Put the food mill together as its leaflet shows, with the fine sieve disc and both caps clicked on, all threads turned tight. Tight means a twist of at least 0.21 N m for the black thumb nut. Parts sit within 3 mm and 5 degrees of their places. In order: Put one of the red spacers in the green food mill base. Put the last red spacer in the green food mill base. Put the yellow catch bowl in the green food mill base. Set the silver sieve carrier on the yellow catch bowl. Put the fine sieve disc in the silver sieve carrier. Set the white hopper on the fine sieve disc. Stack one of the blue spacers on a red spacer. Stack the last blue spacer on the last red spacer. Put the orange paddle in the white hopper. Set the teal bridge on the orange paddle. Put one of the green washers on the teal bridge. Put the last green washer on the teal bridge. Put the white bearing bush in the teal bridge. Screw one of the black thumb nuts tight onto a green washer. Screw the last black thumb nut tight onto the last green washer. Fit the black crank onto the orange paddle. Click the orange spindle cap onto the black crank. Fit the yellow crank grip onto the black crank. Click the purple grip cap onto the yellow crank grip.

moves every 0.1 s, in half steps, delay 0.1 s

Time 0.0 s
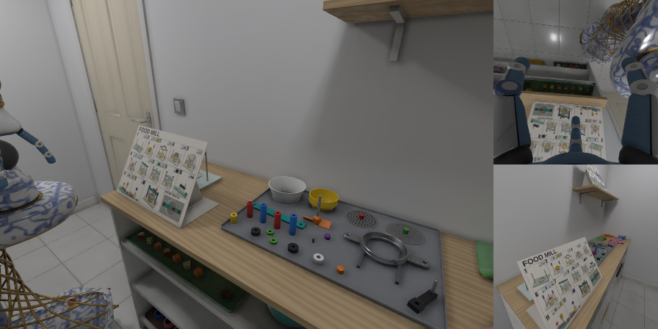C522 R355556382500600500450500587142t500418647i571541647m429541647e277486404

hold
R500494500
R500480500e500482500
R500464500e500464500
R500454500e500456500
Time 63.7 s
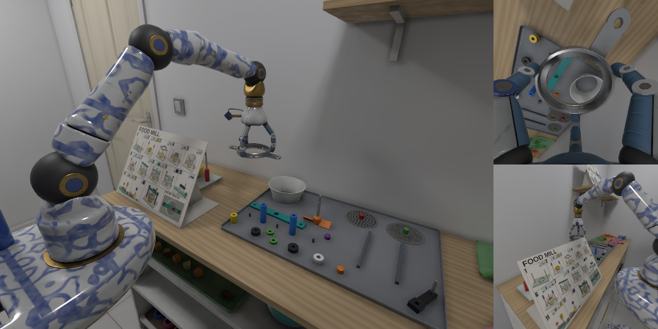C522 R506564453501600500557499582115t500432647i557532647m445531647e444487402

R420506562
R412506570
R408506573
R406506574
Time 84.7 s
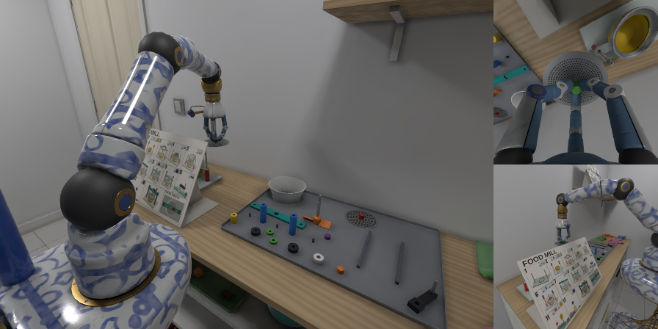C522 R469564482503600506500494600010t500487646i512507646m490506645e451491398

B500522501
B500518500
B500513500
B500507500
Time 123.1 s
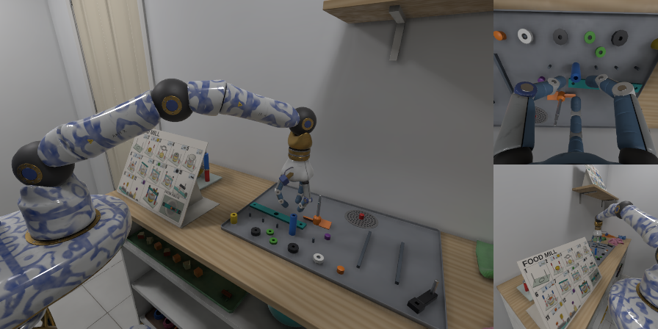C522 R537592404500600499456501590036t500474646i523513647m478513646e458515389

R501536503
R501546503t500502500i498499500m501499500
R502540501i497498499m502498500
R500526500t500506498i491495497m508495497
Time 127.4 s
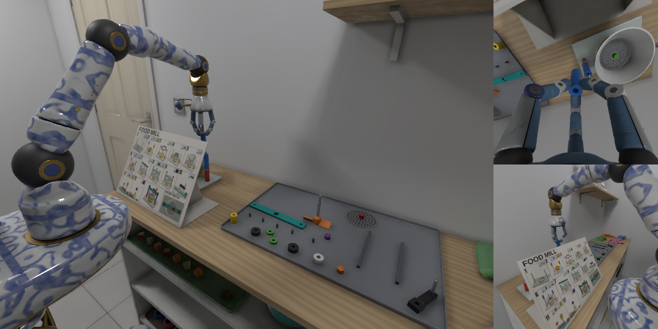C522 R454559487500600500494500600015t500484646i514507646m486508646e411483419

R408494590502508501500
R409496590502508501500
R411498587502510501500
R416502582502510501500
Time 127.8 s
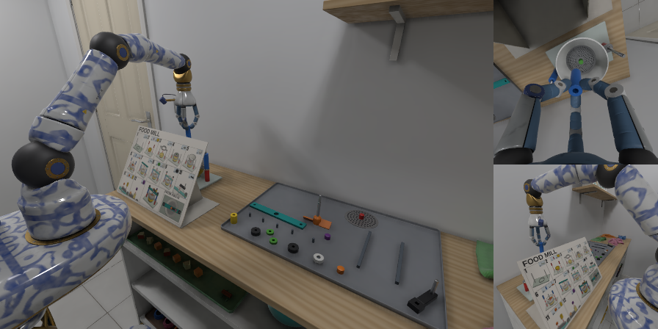C522 R434557507501600500501500600015t500484646i514507646m486508646e406489431

R428500571502508501500
R450500549502506501500
R472500529t500512494m513492493
R487498513
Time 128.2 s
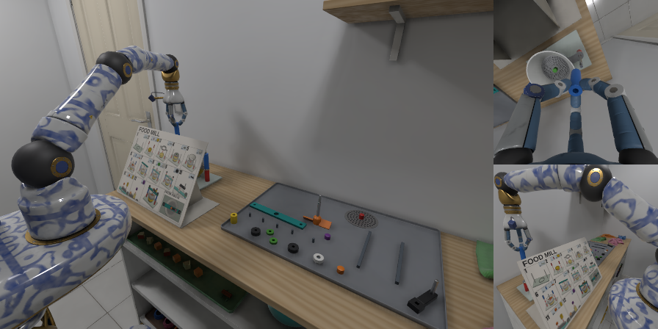C522 R418557522501600500507500600015t500484646i514507646m486508646e400500443

R494500504
R497500501
hold
hold
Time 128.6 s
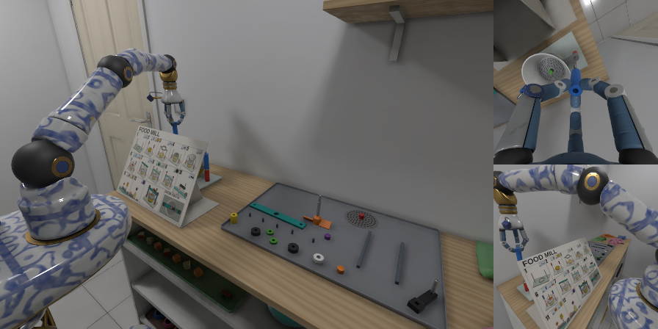C522 R417557524501600500508500600016t500484646i514507646m486508646e399502444

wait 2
R499502497
R496504494
R496506494
R497510497
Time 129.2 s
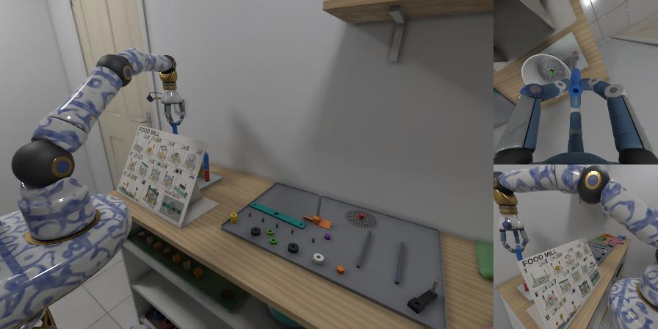C522 R416557523501600501507499600016t500484646i514507646m486508646e399500444

R499512497
R501510498
R500508500
R500510500
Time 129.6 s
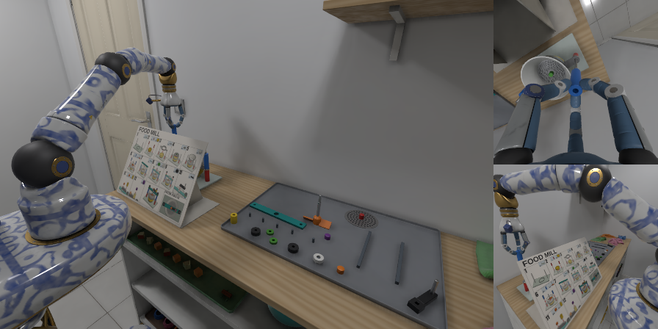C522 R416560523501600501507499600016t500484646i514507646m486508646e399500443

R500508500
hold
R500502500
hold
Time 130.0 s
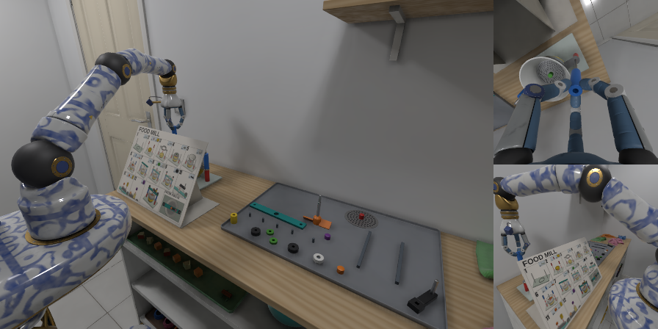C522 R416561523500600501507499600016t500484646i514507646m486508646e399500443

hold
hold
R500508500
R500520500
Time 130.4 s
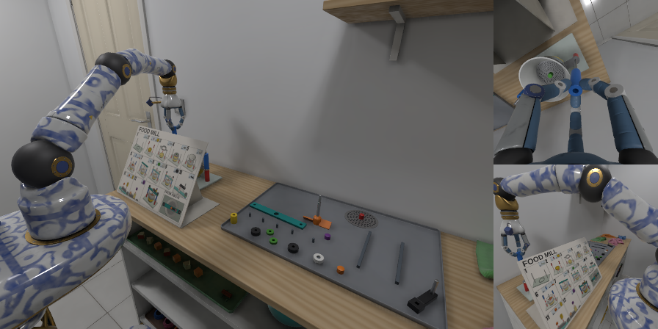C522 R416562523500600501507499600016t500484646i514507646m486508646e399500443

R503538499
R502554501
R502564501
R500566500
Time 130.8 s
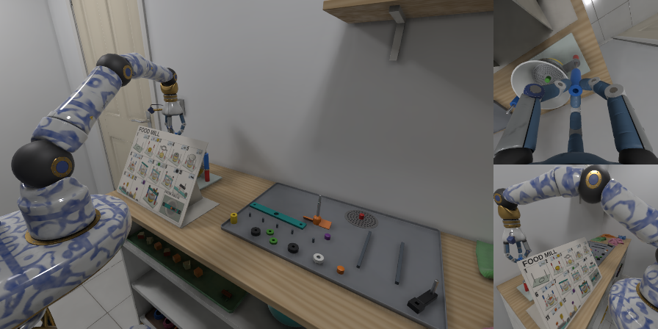C522 R416572523500600501507499600016t500484646i514507646m486508646e399500443

R500558500
R500544500
R500530500
R500520500
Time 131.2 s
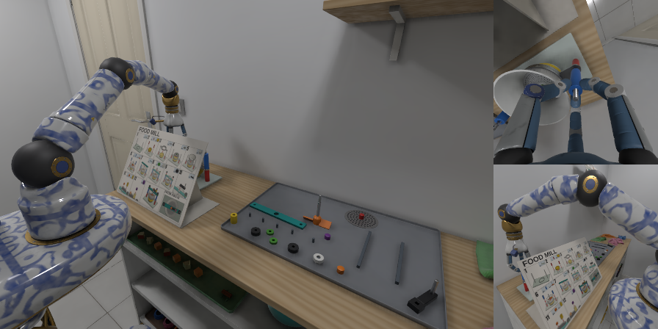C522 R416583523501600500507500600016t500484646i514507646m486508646e400503445

R501510498
hold
hold
R500500500t500509495i489492493m509493495
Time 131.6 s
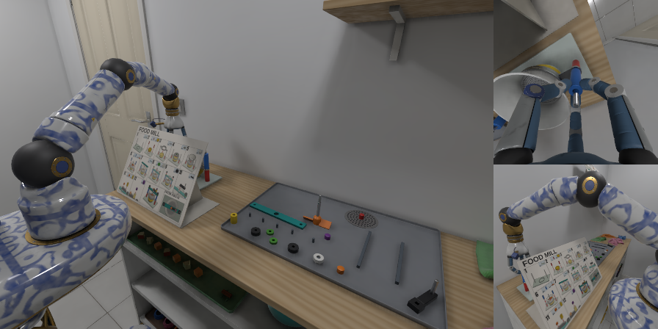C522 R416585523500600501507499600016t500484646i514508646m486508646e400503445

Rt500503499i496497498m503498499
Rt500499500i501500500m500501500
Rt500499500i501501500m499501500
Rt500498500i501501500m499501500
Rt500498500i502501500m498501500
Rt500494500i506503500m495503500
Rm495503500
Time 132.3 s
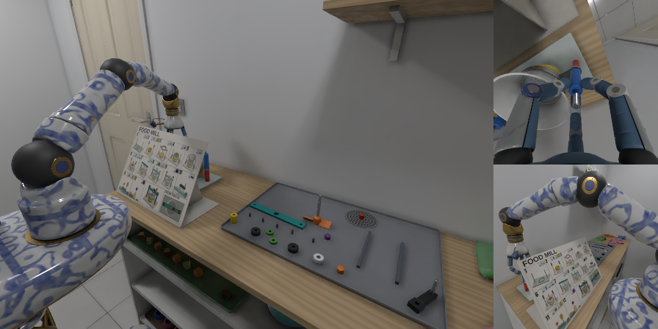C522 R416585523501600501507499600022t500481646i516509647m483510646e400503445

hold
hold
Rt500499500
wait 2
R500486500
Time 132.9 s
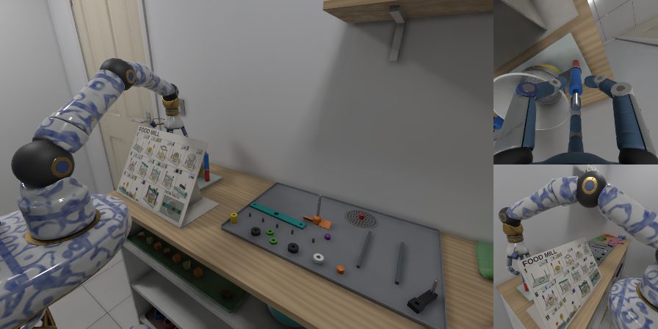C522 R416585523501600501507499600032t500476646i521512647m479512646e400504445

R500470500
R503448499
R508434494t500502500i497499500m502499500
R523432482i496498499m503498499
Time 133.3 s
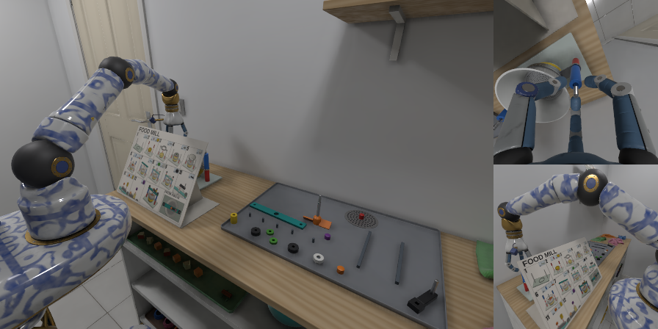C522 R416579523501600501507499600033t500476646i521512647m479512646e400502444

R542440469t500511496i485492493m515492493
R564462453t500501500i499500500m501500500
R583484441497500501500t500508497i491495496m509495496
R591496433t500496502i506503503m494503503
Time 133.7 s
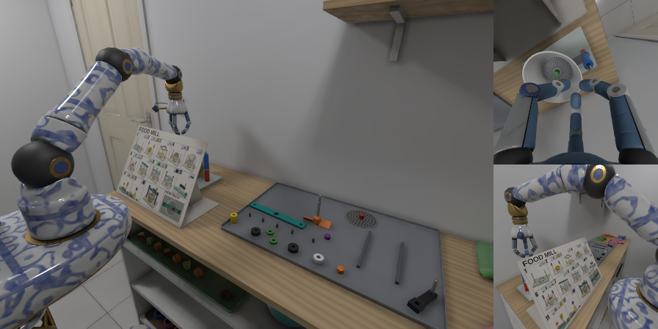C522 R425567517501600501507499600015t500483644i512507643m488508643e403495438

R594498432498502499500t500497502m495502503
R586498436
R574500446
R552500462i501501501
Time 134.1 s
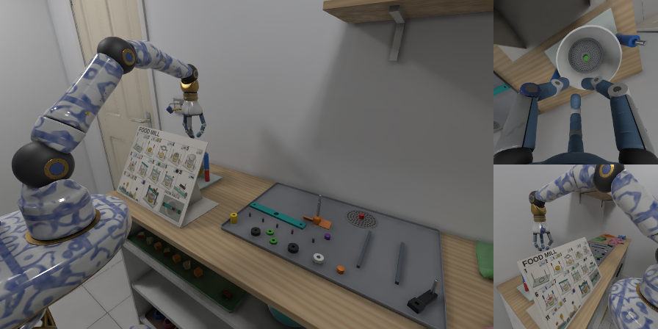C522 R445566502500600500508500600024t500479646i517510646m482510646e410490430

R531500476
R514500488
hold
hold
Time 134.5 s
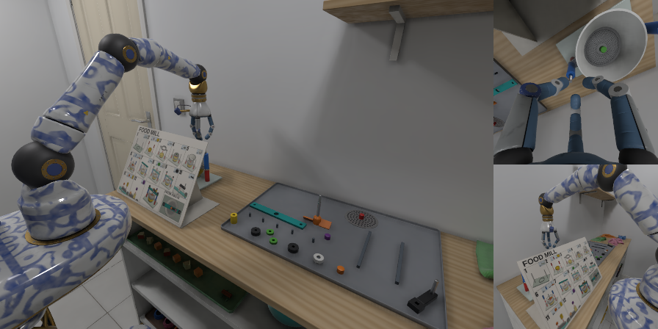C522 R453566496500600500508500600026t500479647i518511647m482510647e413489427

hold
hold
B500499500
B500494500
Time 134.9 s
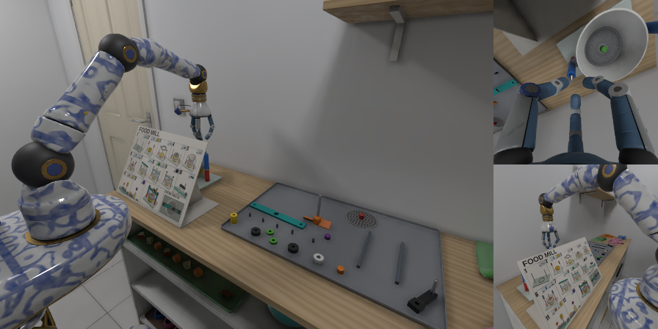C522 R453566496500600500508500600026t500479647i518511647m482510647e413489427

R500498500 B500483500
B500471500
B500461500
B500453499
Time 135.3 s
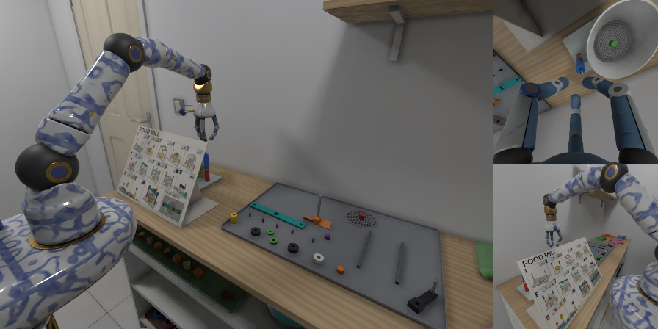C522 R460566491501600500508500600026t500479647i518511647m482510647e419489423

B500448499
B500447500
B500447500
R500500500 B500451500
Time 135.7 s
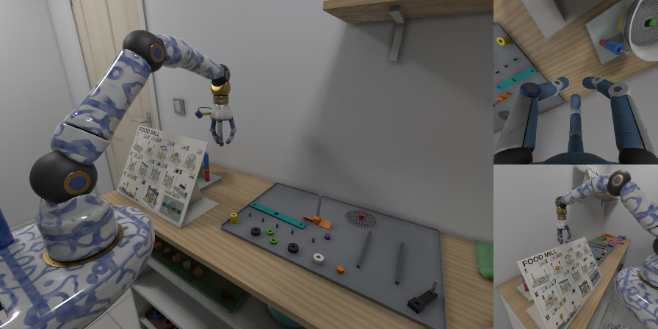C522 R479566478500600500508500600026t500479647i518511647m482510647e437489410

B500458500
B500467500
B499478500
B499490500
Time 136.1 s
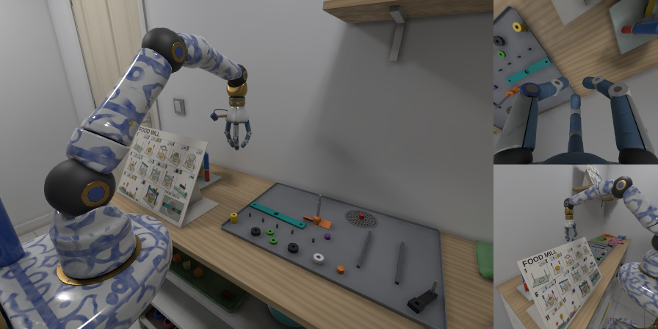C522 R493566468500600500508500600026t500479647i518511647m482510647e452489400

hold
hold
hold
hold
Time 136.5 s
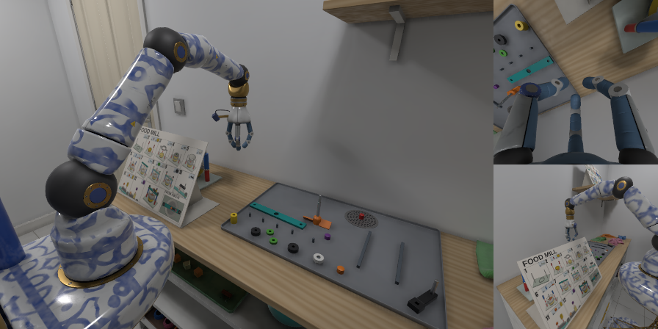C522 R494566467500600500508500600026t500479647i518511647m482510647e454489398

R511502491
R527508481
R552514464
R574520448
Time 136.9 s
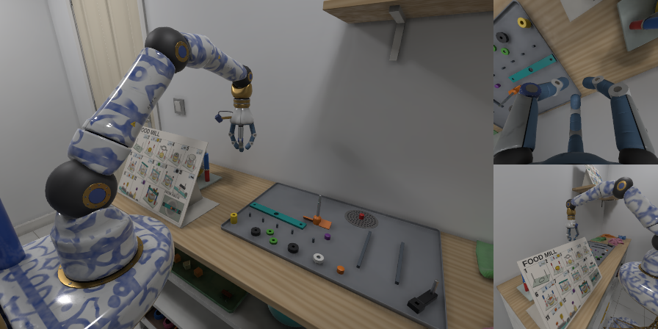C522 R498568464500600500508500600026t500479647i518511647m482510647e455489397

R589524434
R599528429
R601528428
R601528428
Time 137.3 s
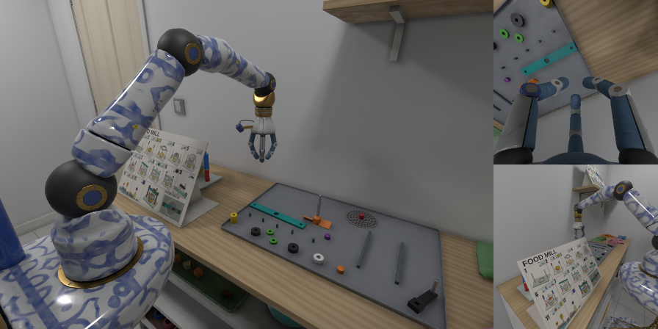C522 R515572452500600500508500600026t500479647i518511647m482510647e464490392

R602528426501498498500
R602530426
R601528428
R599528429
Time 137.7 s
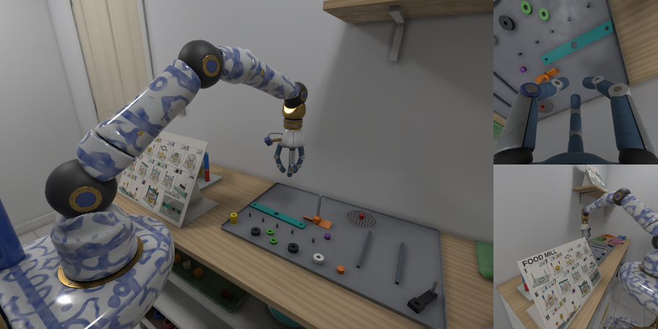C522 R537579436500600500507500600026t500479647i518511647m482510647e475496387

R591526433
R580524442
R555516461
R533508477
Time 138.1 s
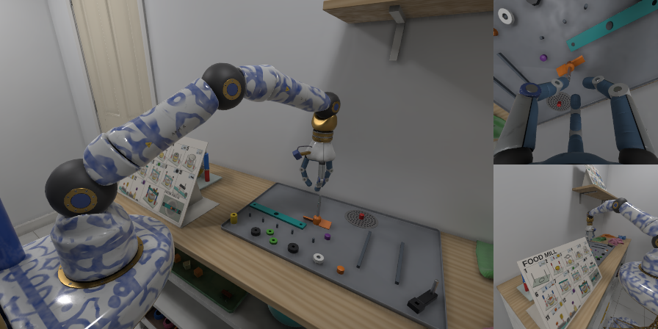C522 R559585420500600500507500600026t500479647i518511647m482510647e487507383

R516504488
R508502496
hold
hold
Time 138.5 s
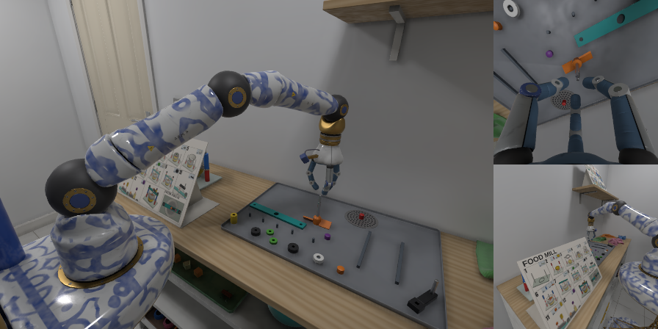C522 R562586418500600500507500600026t500479647i518511647m482510647e490511382

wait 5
R497500501
hold
hold
hold
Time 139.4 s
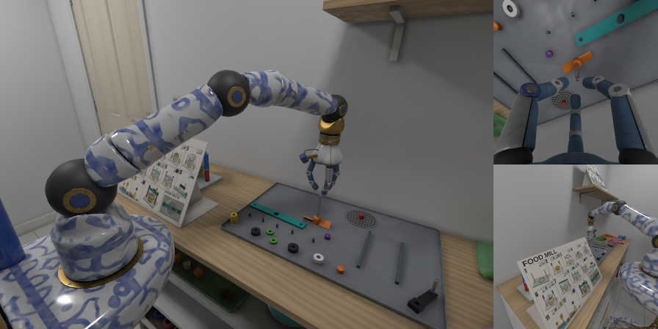C522 R562586418501600500507500600026t500479647i518511647m482510647e490511382

R497508501
R496518501
R496530501
R497540501
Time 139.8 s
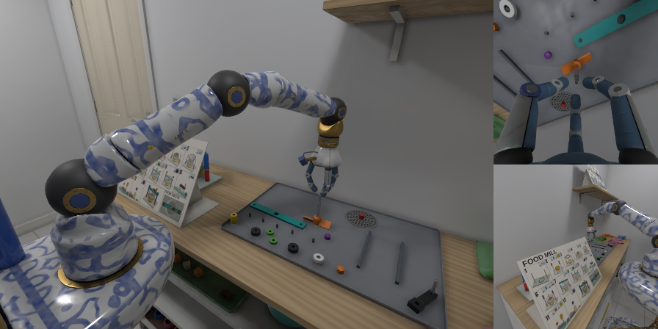C522 R561589418501600500507500600026t500479647i518511647m482510647e490511382

R497544501
R497544501t500501500i499499500m501500500
R500534500t500504499i495497498m505497498
R500522500t500502500i498499500m502499500
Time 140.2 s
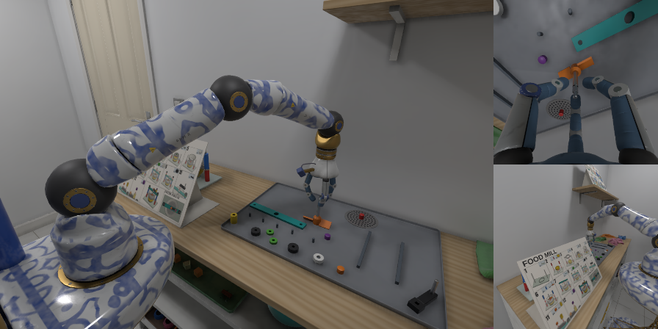C522 R561598418500600500507500600025t500480647i518510647m482510647e491513383

R500510500t500504499i495497498m506497498
Rt500499501i501501501m499501501
hold
R501500498t500504500i498499501m502499501
Ri496498500
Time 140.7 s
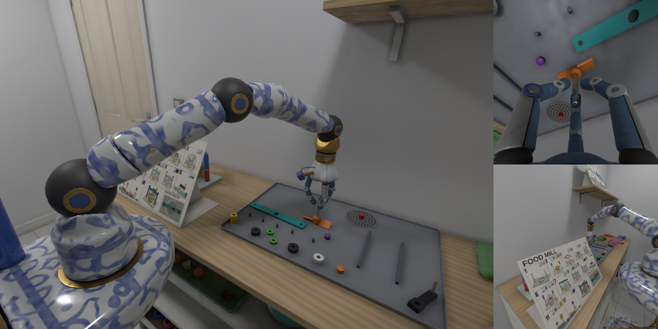C522 R561600418501600500507500600020t500481647i515509646m485509646e491514383

R500500500t500506500i496497500m505497500
Rt500505500i496497500m505497500
Rt500505500i496497500m505497500
Rt500505500i495497500m505497500
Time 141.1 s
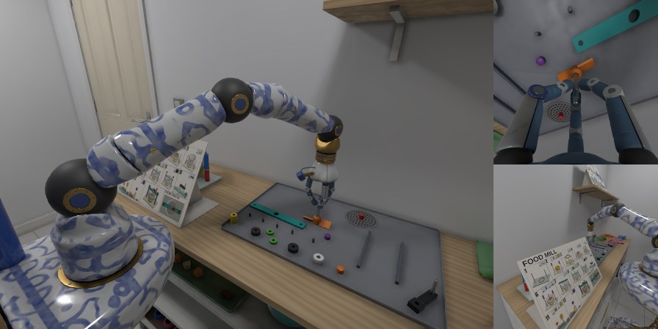C522 R561600418501600500507500600010t500488647i511507647m489506647e491514383

Rt500503499i496498498m504498498
Rt500508495i489494493m511494493
Rt500513492i483490488m518490488
Rt500515491i481489487m519489486
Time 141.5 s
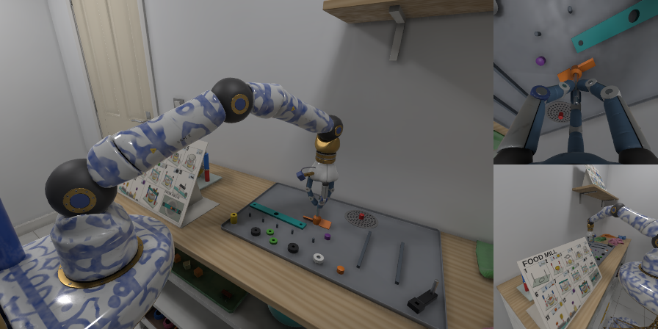C522 R561600418501600500507500600005t500490647i509505647m491505647e491514383

Rt500510495i487493492m513492491
hold
hold
R500486500
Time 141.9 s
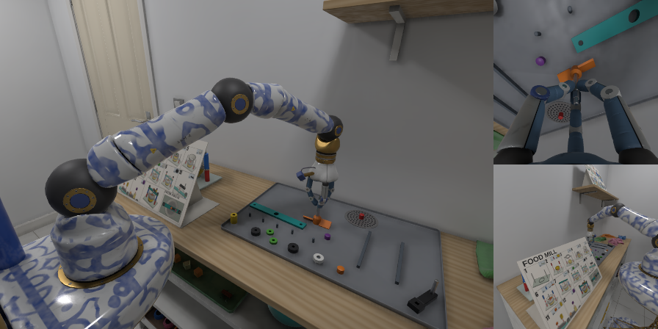C522 R561600418501600500507500600004t500490646i509505646m491505646e491514383

R500468500
R500444500
R500426500t500510494i486493491m514492491
R500416500t500512493i484492490m516491490
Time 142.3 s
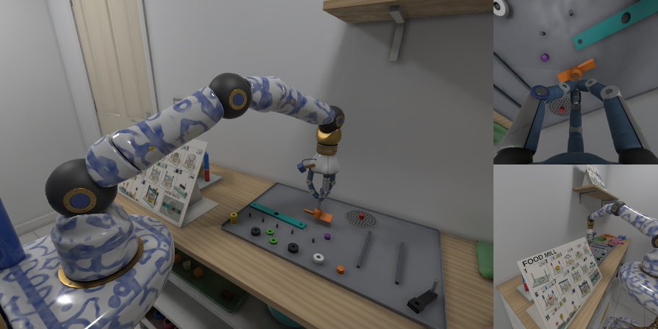C522 R561591418501600500507500600004t500490646i509505646m491505646e490512382

R498414499t500513492i483491488m518490488
R498416499t500514492i482490488m519489487
R499416502
R489418507
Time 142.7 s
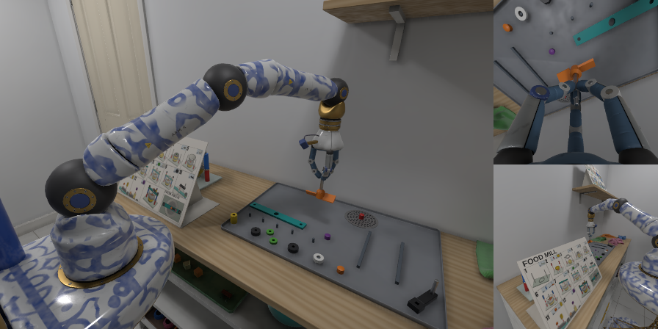C522 R561573418501600500507500600004t500491646i509505646m491505646e488508381

R475424513
R451442526
R431464538
R410482551
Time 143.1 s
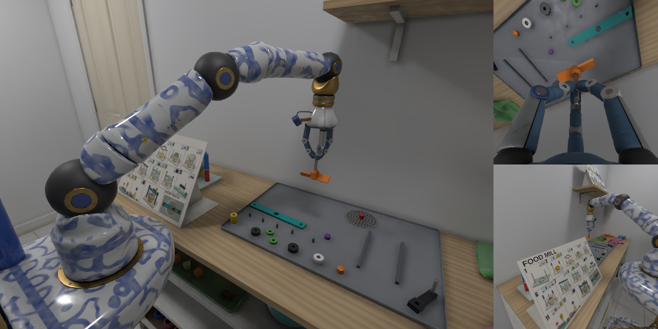C522 R555559421501600500508500600004t500491646i509505646m491505646e484502382

R397494557499500502500
R392498560
R392500560
R392500560
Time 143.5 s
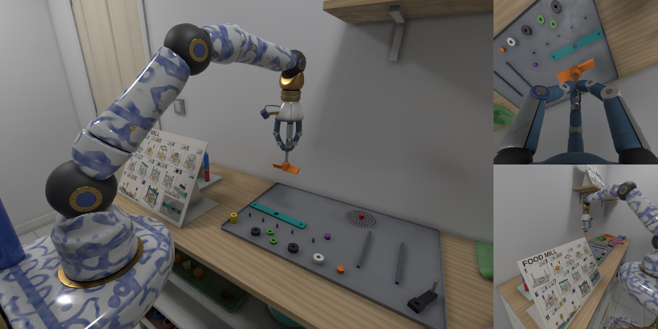C522 R534557434501600500508500600004t500491646i509505646m491505646e470489384

R392498560
R392498560
R392498560
R392498560
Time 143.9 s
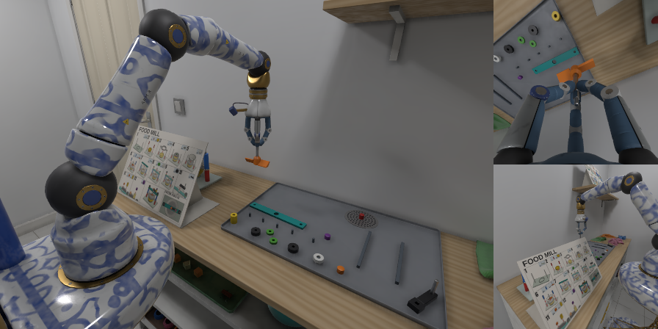C522 R510557447501600500508500600004t500491646i509505646m491505646e458483386

R392498560t500512494i484491490m517491489
R392500560t500513493i482490488m519490487
R394500560
R405500553
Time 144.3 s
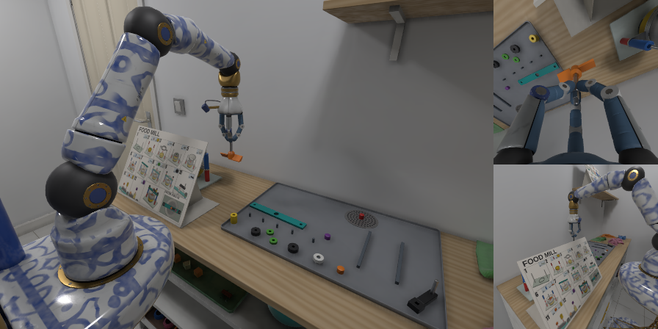C522 R486557460501600500508500600004t500490646i509505646m491505646e449481390

R416498546
R441498533
R464500520
R485500508
